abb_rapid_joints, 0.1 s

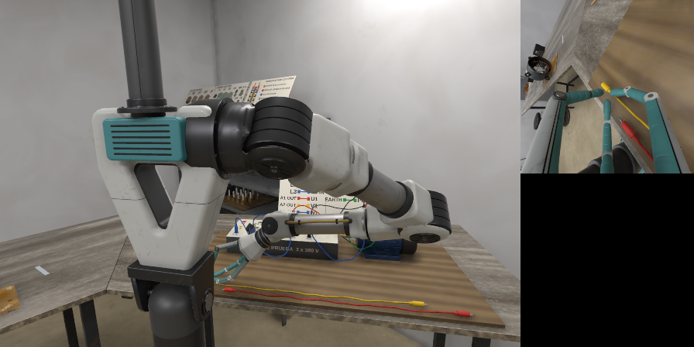R joints 48 48 -91 126 66 -32 157, 352 82 948, -5 78 -63, 4 -62 -78, 15, tips 0 -15 199, 11 7 198, -12 7 198. Torso joints 523. Base. Camera -462 -307 1461, 94 26 -21, 26 -97 -3
MoveAbsJ [48.4,48.4,-91.3,126.4,65.7,-32.1,157.4], vmax, fine, tool0;
g_MoveTo 14.8;
Set_thumb [0.0,-14.5,198.7];
Set_index [11.4,6.5,198.4];
Set_middle [-11.9,6.8,198.1];
Set_torso [523.4];
Set_base [0.0,0.0,0.0];

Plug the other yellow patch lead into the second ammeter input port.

MoveAbsJ [47.8,46.5,-91.8,124.2,65.4,-32.0,156.5], vmax, fine, tool0;
g_MoveTo 0.0;
Set_thumb [0.0,-5.5,195.7];
Set_index [0.4,0.5,194.4];
Set_middle [-0.9,0.8,194.1];
Set_base [0.0,0.1,0.0];
